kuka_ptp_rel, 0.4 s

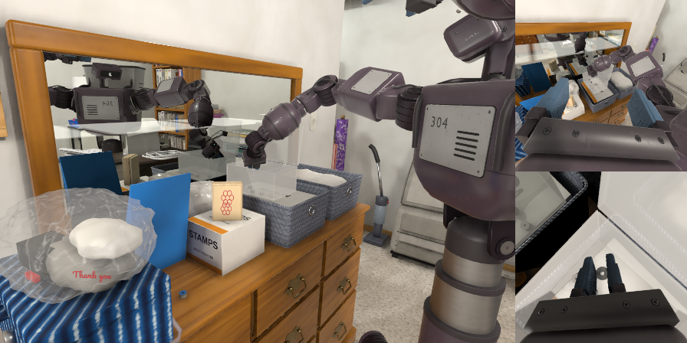R joints 79 86 -115 83 -114 63 107, 516 -702 215, 0 -64 -77, -98 -15 12, 19. L joints 85 56 -22 140 82 -48 -138, 307 0 710, 21 -97 -12, -97 -20 -11, 94. Torso joints 315. Camera 610 611 518, -8 -97 -24, -100 8 2

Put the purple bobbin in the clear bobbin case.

R: PTP_REL {A1 -3.92, A2 -3.09, A3 0.19, A4 -2.83, A5 -0.74, A6 -2.80, A7 2.30}
R: GRIP(0.9)
